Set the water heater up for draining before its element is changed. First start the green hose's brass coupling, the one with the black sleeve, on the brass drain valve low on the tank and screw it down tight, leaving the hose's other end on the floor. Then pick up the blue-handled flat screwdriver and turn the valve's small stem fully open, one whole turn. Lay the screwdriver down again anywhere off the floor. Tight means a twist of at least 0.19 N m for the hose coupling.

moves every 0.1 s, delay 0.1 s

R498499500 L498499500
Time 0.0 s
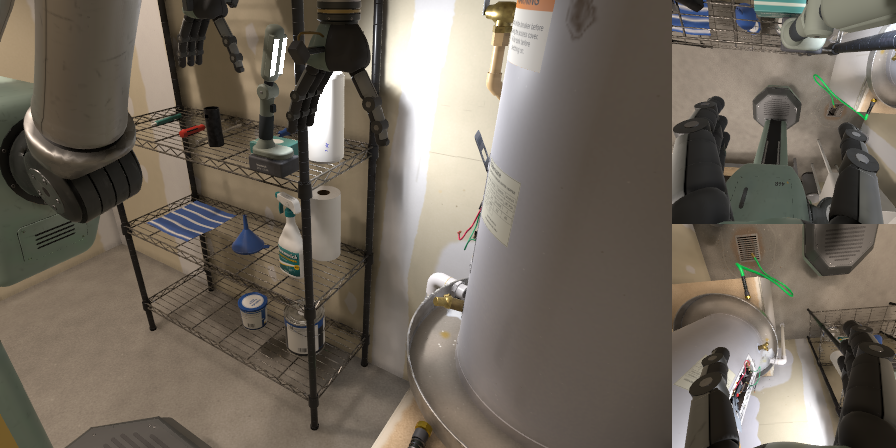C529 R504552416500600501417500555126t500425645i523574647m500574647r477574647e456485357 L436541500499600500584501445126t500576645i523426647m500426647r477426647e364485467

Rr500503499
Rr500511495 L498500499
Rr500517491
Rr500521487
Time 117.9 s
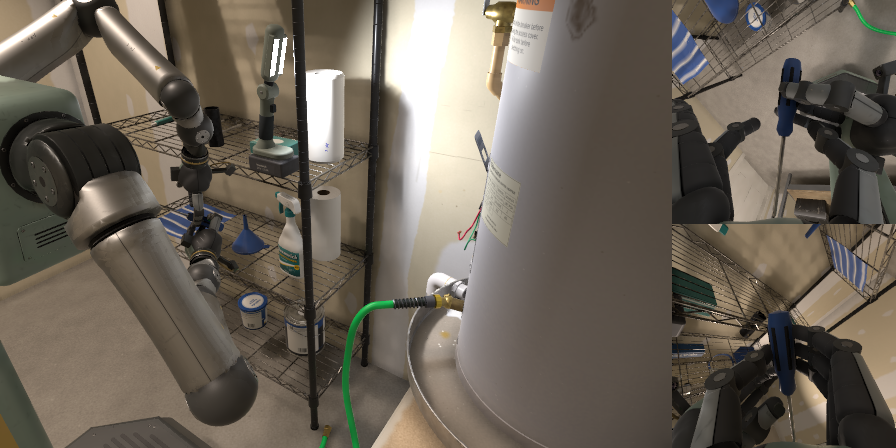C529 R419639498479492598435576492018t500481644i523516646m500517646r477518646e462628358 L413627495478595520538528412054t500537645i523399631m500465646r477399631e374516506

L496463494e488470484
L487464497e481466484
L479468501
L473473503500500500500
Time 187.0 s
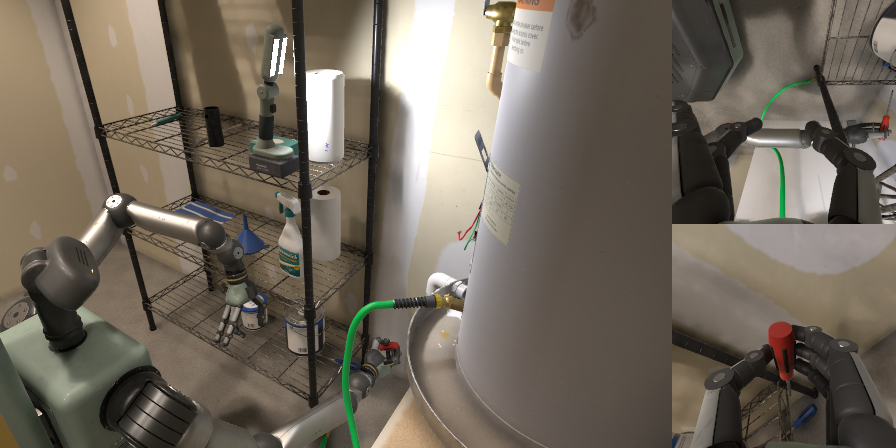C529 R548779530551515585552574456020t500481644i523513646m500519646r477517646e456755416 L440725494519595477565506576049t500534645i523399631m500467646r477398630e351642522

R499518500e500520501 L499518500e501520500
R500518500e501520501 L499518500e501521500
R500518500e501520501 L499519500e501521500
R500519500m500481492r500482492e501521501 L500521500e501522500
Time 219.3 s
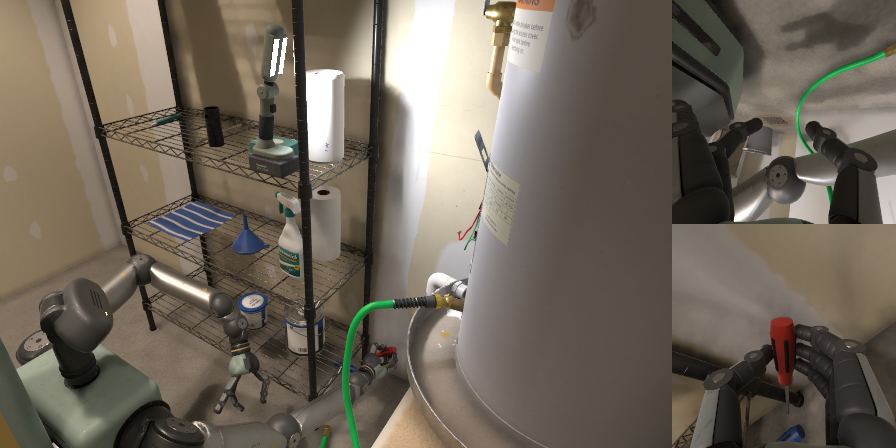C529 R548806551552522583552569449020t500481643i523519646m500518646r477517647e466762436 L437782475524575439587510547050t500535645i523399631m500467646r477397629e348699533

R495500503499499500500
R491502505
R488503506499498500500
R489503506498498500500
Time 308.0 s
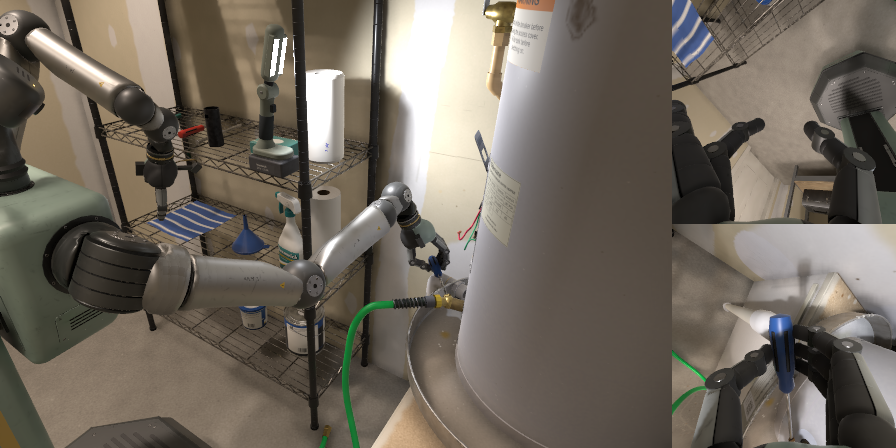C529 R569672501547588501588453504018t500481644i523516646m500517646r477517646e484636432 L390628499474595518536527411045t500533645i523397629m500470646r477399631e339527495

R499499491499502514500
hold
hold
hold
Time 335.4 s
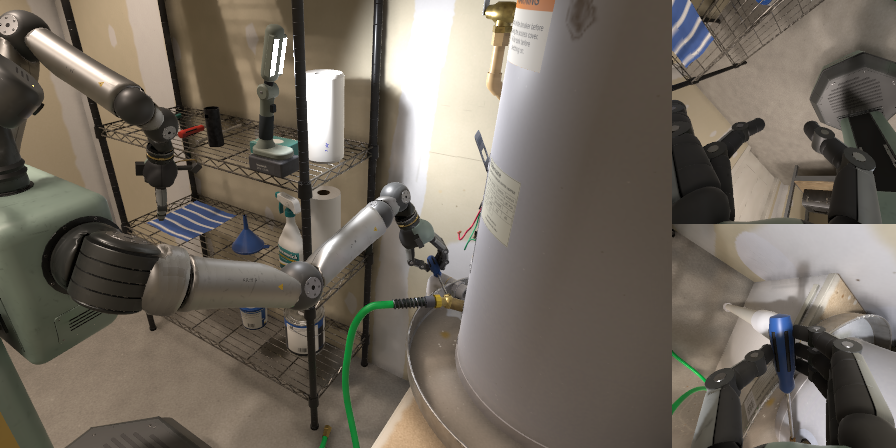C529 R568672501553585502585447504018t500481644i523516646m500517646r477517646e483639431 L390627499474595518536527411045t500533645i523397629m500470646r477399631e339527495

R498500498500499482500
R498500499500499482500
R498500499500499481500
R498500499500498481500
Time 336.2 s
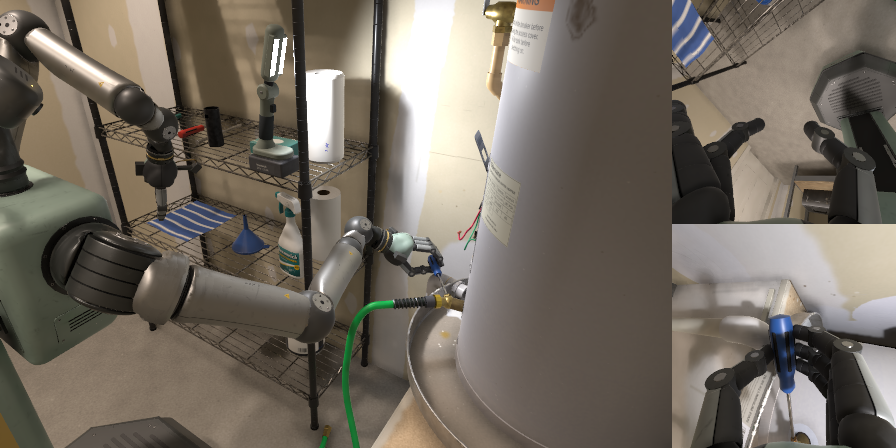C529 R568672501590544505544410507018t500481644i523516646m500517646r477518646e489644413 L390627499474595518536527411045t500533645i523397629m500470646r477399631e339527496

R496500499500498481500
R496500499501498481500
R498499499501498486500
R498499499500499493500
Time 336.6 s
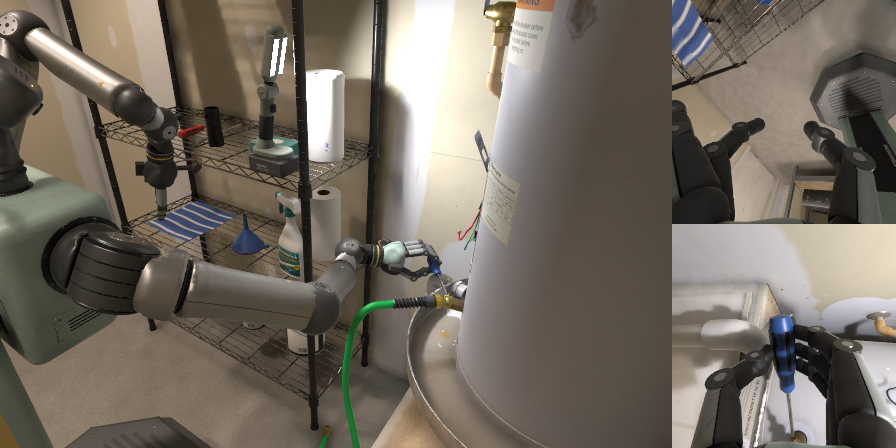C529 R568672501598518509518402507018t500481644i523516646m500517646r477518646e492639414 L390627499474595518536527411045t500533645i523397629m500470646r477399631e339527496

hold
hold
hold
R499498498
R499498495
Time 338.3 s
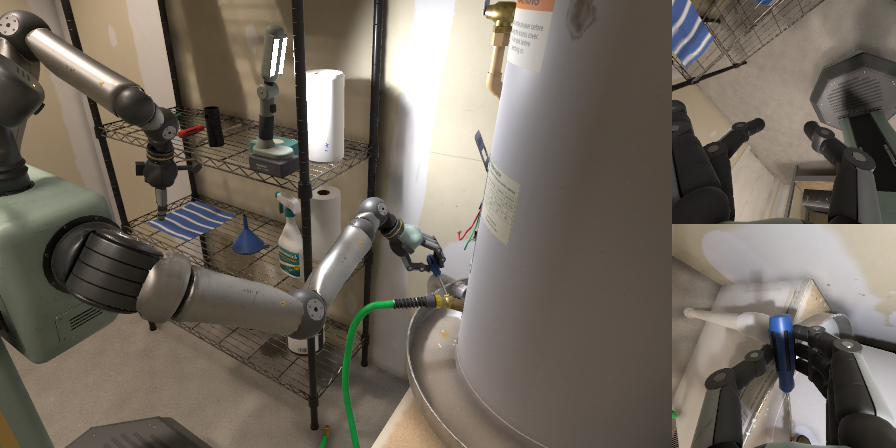C529 R568671501569572505572431506018t500481644i523516646m500517646r477517646e484647419 L390628499474595518536527411045t500533645i523397629m500470646r477399631e339527495

R503498489498503520500
R503498491499503520500
R502498490499503520500
R502498490499503521500
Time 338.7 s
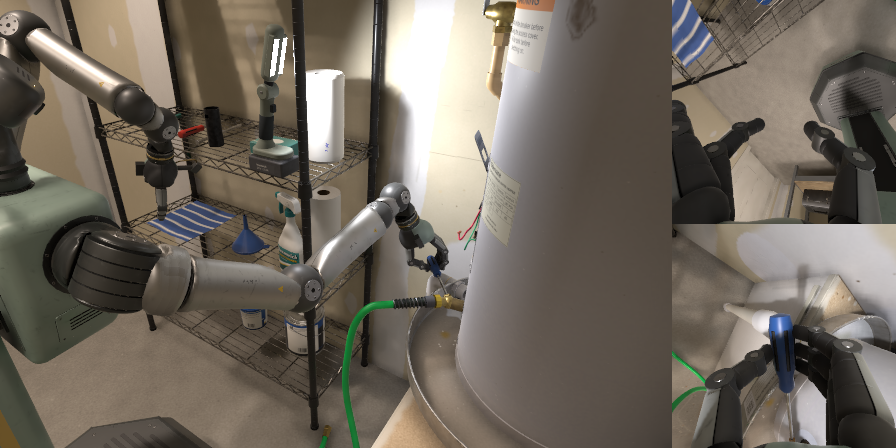C529 R568672501547588502588453505018t500481644i523516646m500517646r477517646e483640430 L390628499474595518536527411045t500533645i523397629m500470646r477399631e339527495

R502498490499503516500
R500498490499502509500
hold
R500498490
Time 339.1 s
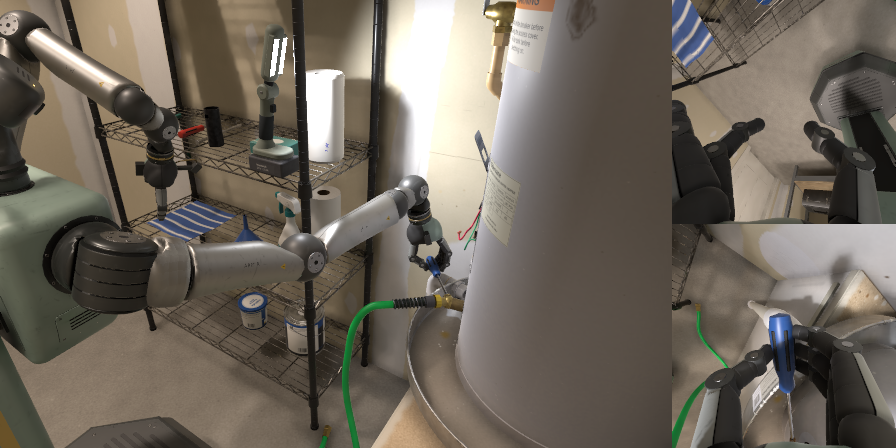C529 R568672501530595501595470504018t500481644i523516646m500517646r477517646e484626438 L390628499474595518536527411045t500533645i523397629m500470646r477399631e339527495

hold
R500498490500501500500
R500499493500501494500
R500499495499500487500
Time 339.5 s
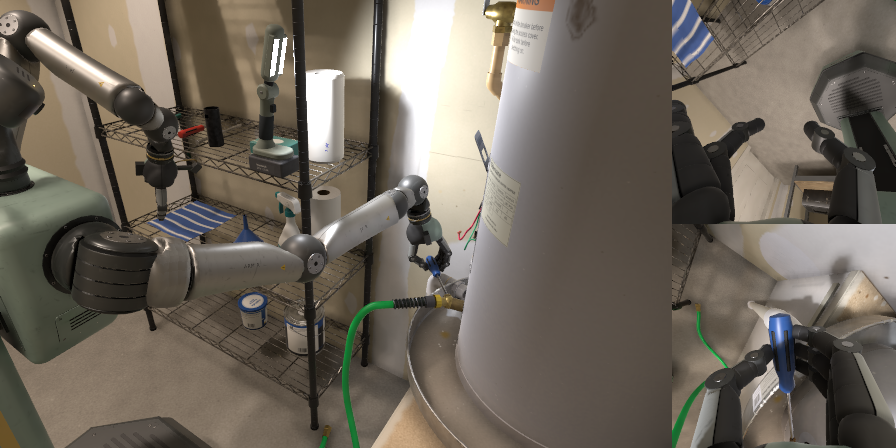C529 R568672501532595502595468504018t500481644i523516646m500517646r477517646e484626438 L390628499474595518536527411045t500533645i523397629m500470646r477399631e339527495

R499500496499499483500
R499499496500499482500
R499499496501499481500
R499499497501499481500
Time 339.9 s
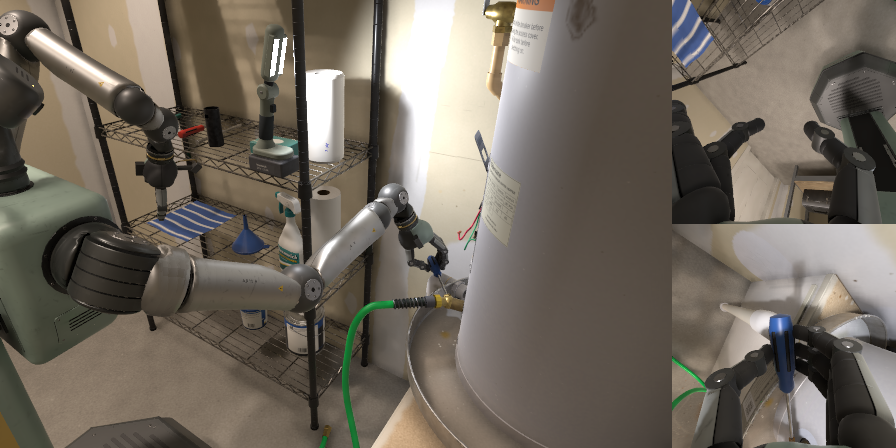C529 R569672501555583502583445505018t500481644i523516646m500517646r477517646e483640430 L390627499474595518536527411045t500533645i523397629m500470646r477399631e339527496

R498500499500499482500
R498500500500499482500
R498500499500499481500
R498499500500499481500
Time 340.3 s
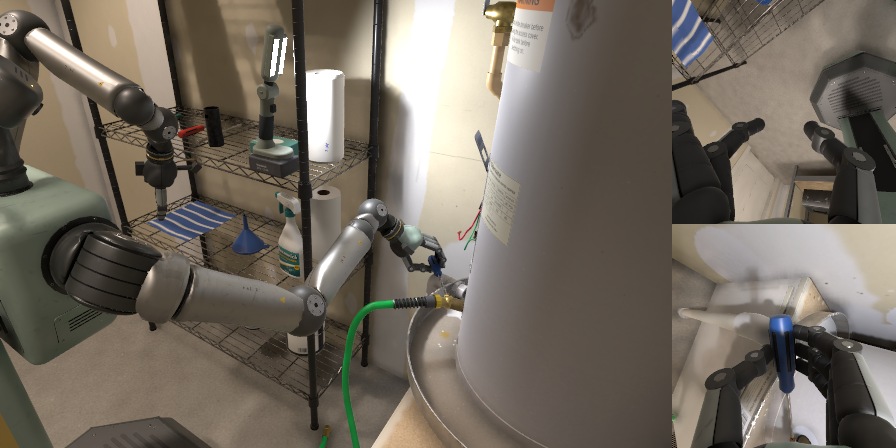C529 R569672501576565503565424506018t500481644i523516646m500517646r477517646e485646420 L390627499474595518536527411045t500533645i523397629m500470646r477399631e339527496

R498499500500498481500
R497499500501497481500
R497500498501497481500
R497500498501498481500
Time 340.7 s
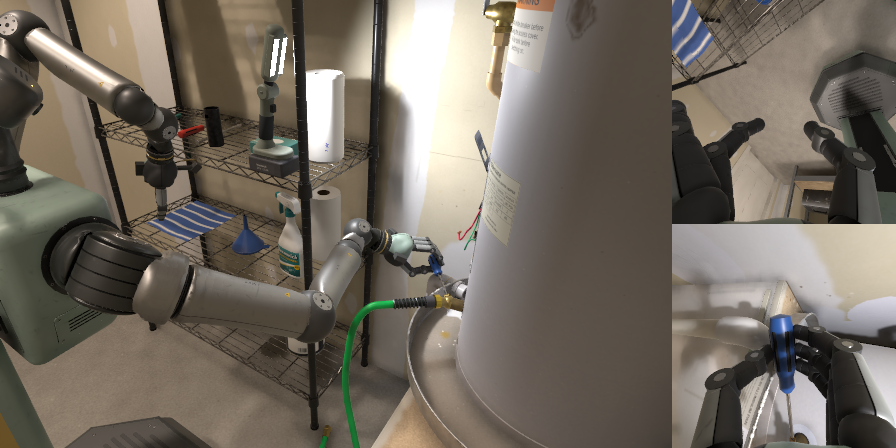C529 R569672501591541506541409507018t500481644i523516646m500517646r477517646e489643413 L390627499474595518536527411045t500533645i523397629m500470646r477399631e339527496

R497499498500498481500
R497499499500498482500
R497499499500498488500
hold
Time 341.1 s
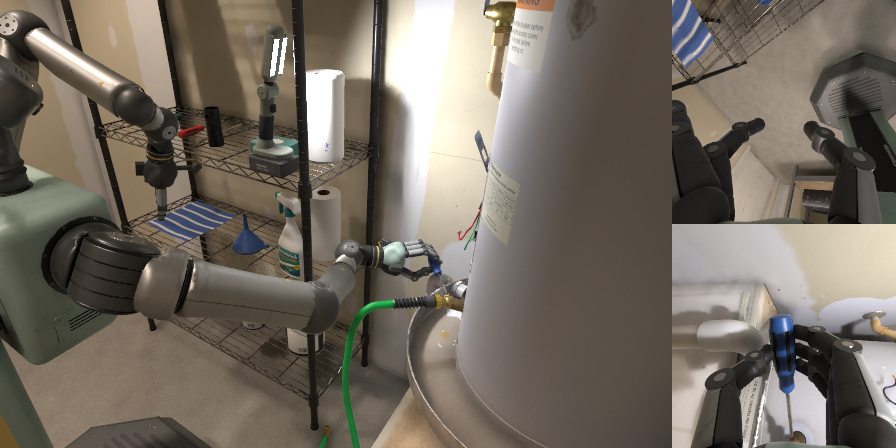C529 R568671501598516509515401507018t500481644i523516646m500517646r477517646e491639414 L390628499474595518536527411045t500533645i523397629m500470646r477399631e339527496

R498498499500500499500
hold
R499499499
hold
R499499497
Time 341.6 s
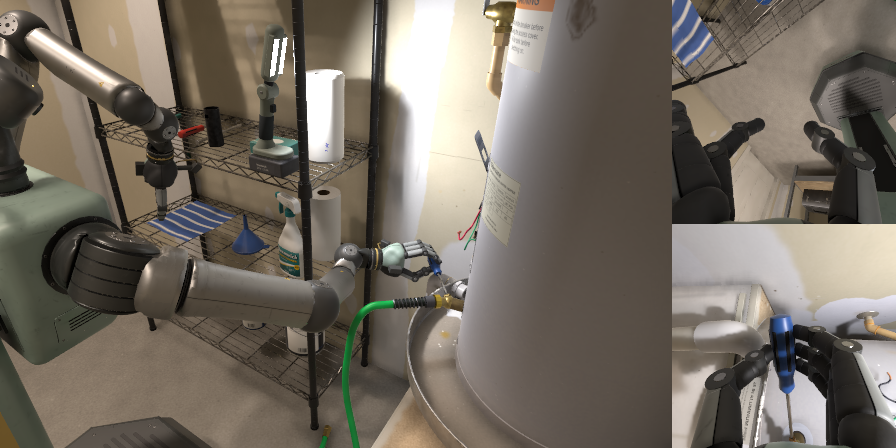C529 R568671501599514510513401507018t500481644i523517646m500517646r477517646e491639415 L390627499474595518536527411045t500533645i523397629m500470646r477399631e339527496

R499498494499500501500
R499498493499501507500
R501498492499503514500
R502497492499503518500
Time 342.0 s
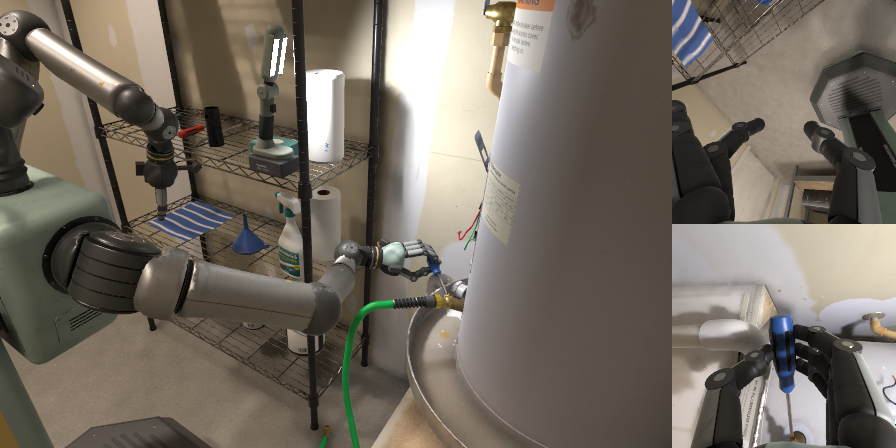C529 R567671501597521510520402507018t500481644i523516646m500517646r477517646e492639413 L390628499474595518536527411045t500533645i523397629m500470646r477399631e339527496

R503497492499503519500
R504496490499504519500
R504497490498504519500
R504498490498503519500
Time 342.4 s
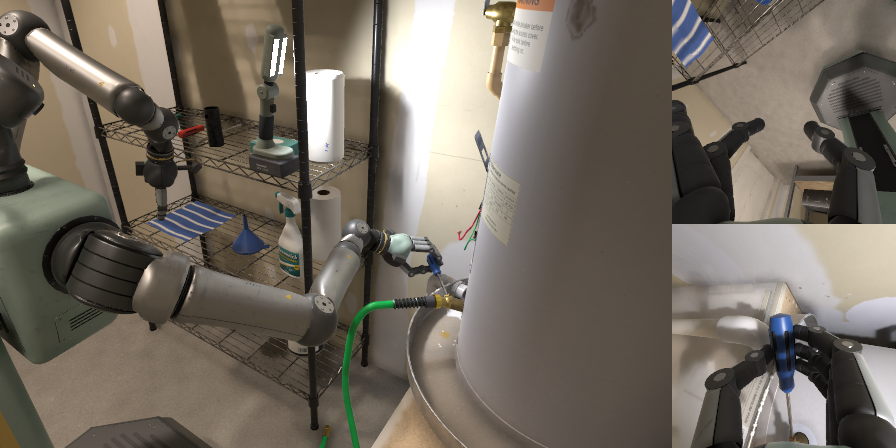C529 R568671501588546507546411507018t500481644i523516646m500517646r477517646e490644411 L390628499474595518536527411045t500533645i523397629m500470646r477399631e339527495

R503498489498503520500
R503498489499503520500
R503498489499503520500
R503499489498503520500
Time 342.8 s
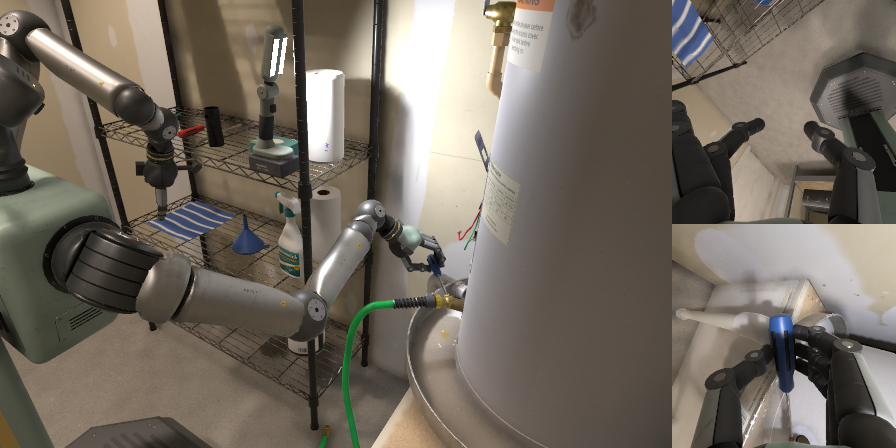C529 R568671501572569505569428507018t500481644i523516646m500517646r477517646e485647417 L390628499474595518536527411045t500533645i523397629m500470646r477399631e339527495

R503498489498503521500
R502499489499503521500
R501499490499503521500
R502499490498503521500
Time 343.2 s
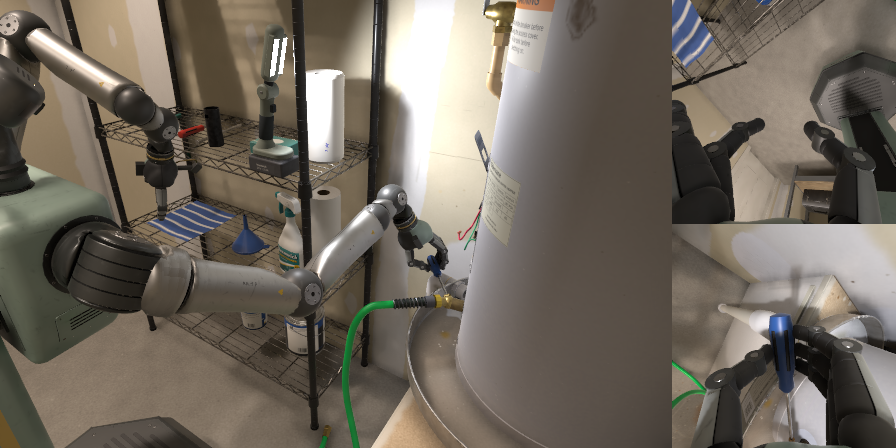C529 R568672501550586503586450505018t500481644i523516646m500517646r477517646e482642429 L390628499474595518536527411045t500533645i523397629m500470646r477399631e339527495

R502498490499503519500
R500499490499502514500
R499499490
hold
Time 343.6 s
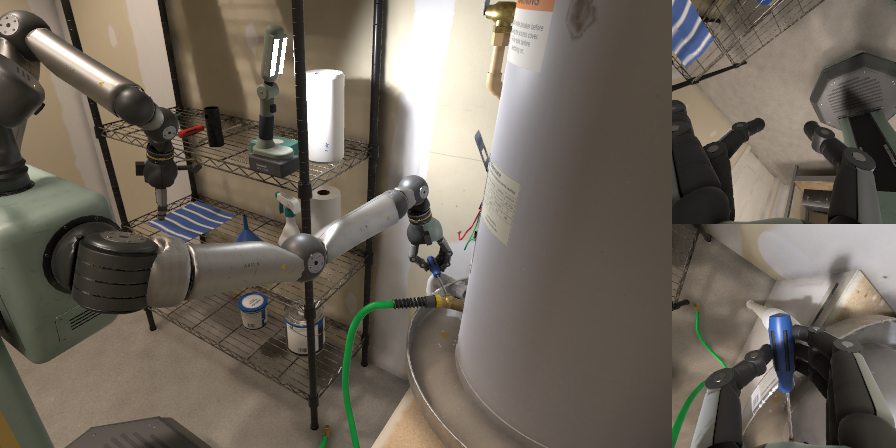C529 R568672501531595501595469504018t500480644i523516646m500517646r477517646e484626438 L390628499474595518536527411045t500533645i523397629m500470646r477399631e339527495

hold
R500500492499501496500
R499501494500501491500
R498502496500500487500
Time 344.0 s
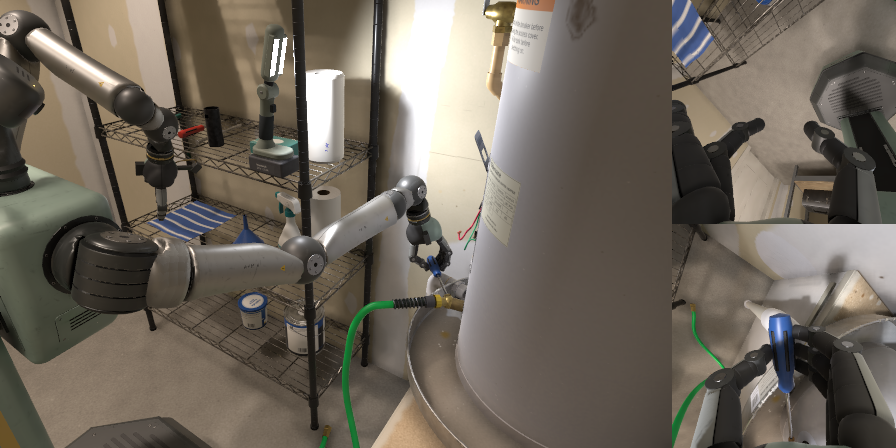C529 R569672501536593501593464504018t500480644i523516646m500517646r477517646e484627437 L390628499474595518536527411045t500533645i523397629m500470646r477399631e339527495

R499500497500500484500
R499500499500499482500
R497501502500499482500
R497501503500499481500
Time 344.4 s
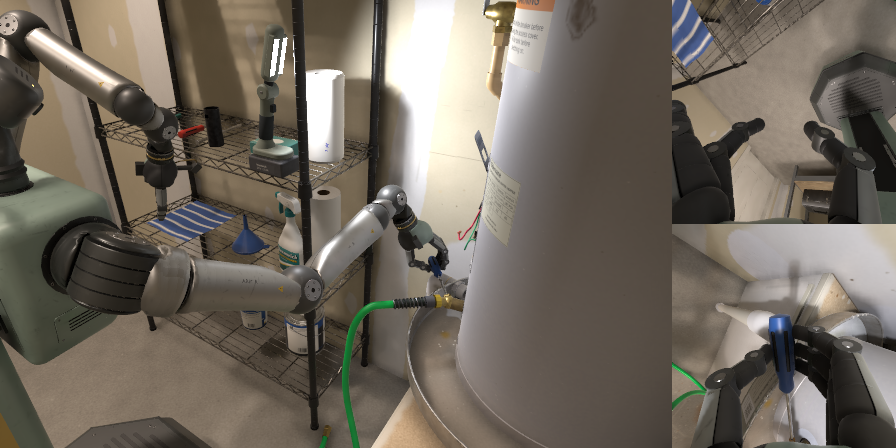C529 R569672501557582501582443504018t500481644i523516646m500517646r477517646e483640430 L390627499474595518536527411045t500533645i523397629m500470646r477399631e339527496

R497500503500498481500
R497500502500498482500
R497499501501498485500
R498500500501499491500
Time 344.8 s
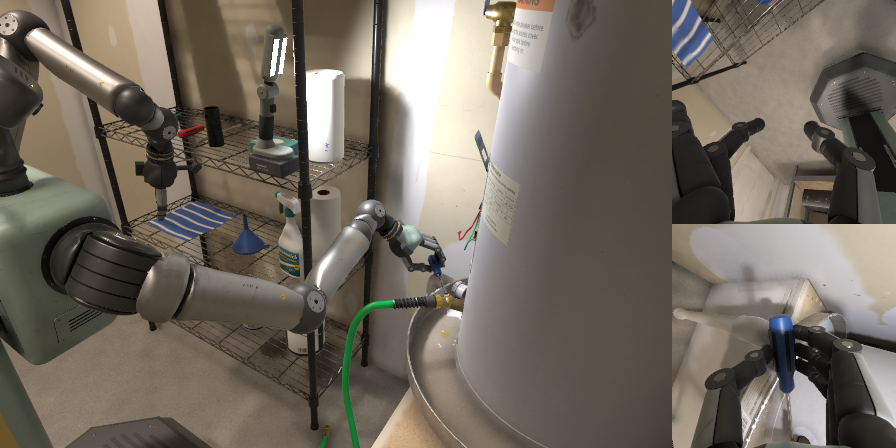C529 R569672503577563503563423506018t500481644i523516646m500517646r477517646e485645421 L390627499474595518536527411045t500533645i523397629m500470646r477399631e339527496

hold
R499498499500500499500
hold
hold
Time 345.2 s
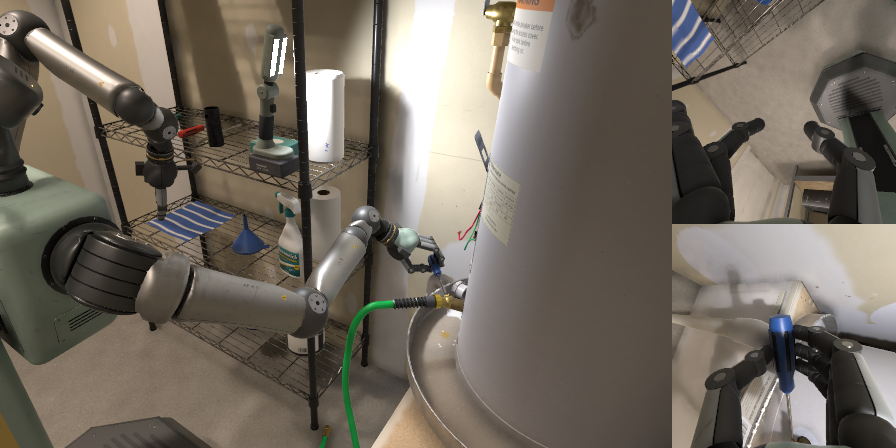C529 R569672503581559504559419506018t500481644i523516646m500517646r477517646e486645418 L390627499474595518536527411045t500533645i523397629m500470646r477399631e339527496

hold
hold
R499497499
hold
hold
R499498499
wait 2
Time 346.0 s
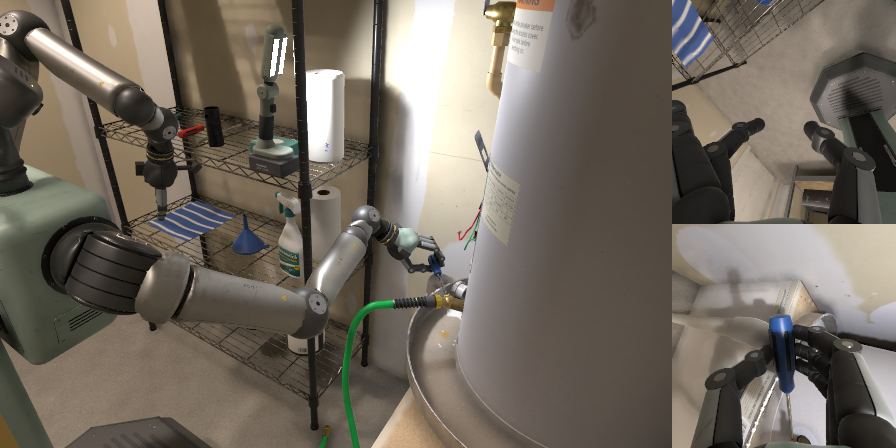C529 R569672502581559503559419506018t500481644i523516646m500517646r477517646e486645418 L390627499474595518536527411045t500533645i523397629m500470646r477399631e339527496

R499498504500499498500
R499498508500499497500
R499498506
R499498503500500499500
hold
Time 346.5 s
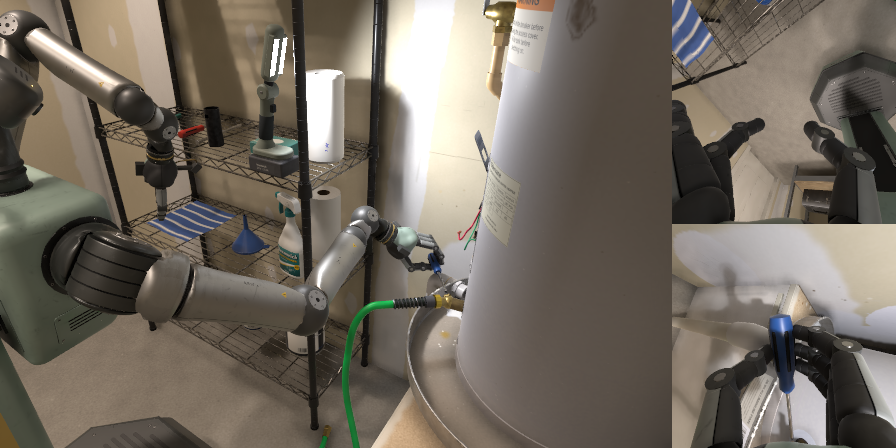C529 R569672504582557504557418507018t500481644i523516646m500517646r477517646e486644419 L390627499474595518536527411045t500533645i523397629m500470646r477399631e339527496

hold
R493496500497495495500
R488492501494489490500
R486489500494487488500
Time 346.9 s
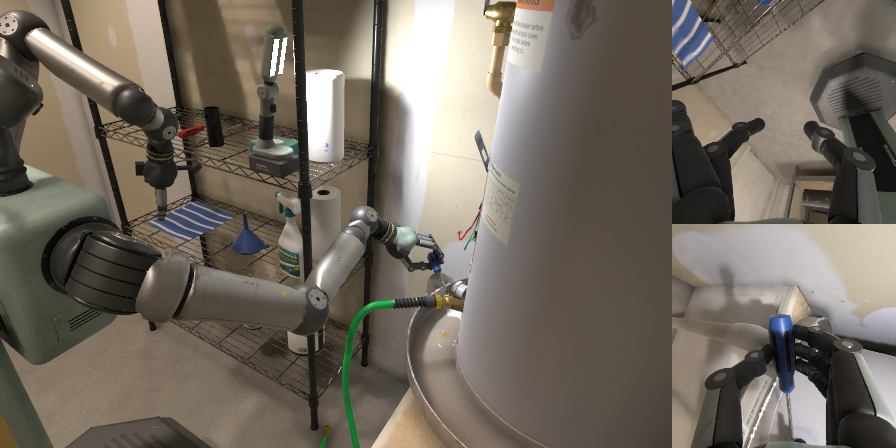C529 R568671505584555505554416510018t500481644i523516646m500517646r477517646e486644418 L390627499474595518536527411045t500533645i523397629m500470646r477399631e339527496

R486485500497487487500
R485481500502486488500
R485478499505486489500
R485475498508486491500
